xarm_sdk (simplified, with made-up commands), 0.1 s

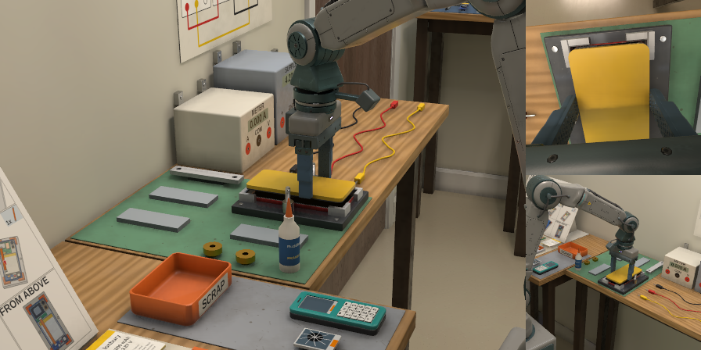R 495 -120 48, 0 1 -100, -14 99 1, 74. Base. Camera -79 926 539, 50 -78 -37, -85 -53 -2
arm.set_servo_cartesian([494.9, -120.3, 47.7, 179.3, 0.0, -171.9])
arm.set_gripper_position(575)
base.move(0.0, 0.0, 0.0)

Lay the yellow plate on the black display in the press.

arm.set_servo_cartesian([495.5, -120.6, 43.0, 179.3, 0.1, -171.8])
arm.set_gripper_position(497)
